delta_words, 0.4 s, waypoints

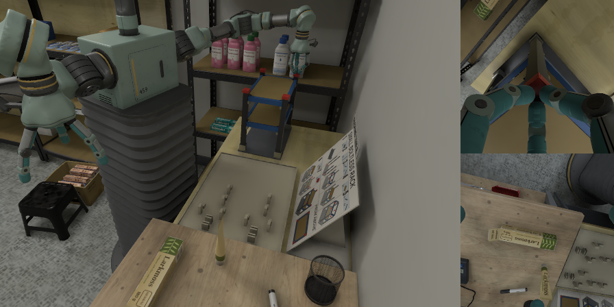R -341 363 503, 0 100 0, 56 0 83, 142, tips 0 -82 147, 71 41 147, -71 41 147. L 336 453 1384, 1 100 0, 85 -1 -53, 7, tips 0 11 146, 10 -6 146, -10 -6 146. Base. Camera 781, 2 57 82, 100 -3 0

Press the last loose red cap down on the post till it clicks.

R near 1 tipaway 0t500500500m500500500 L left 2 down 16 tipaway 0 open 2t500500500i501500501m499499501 B500500500
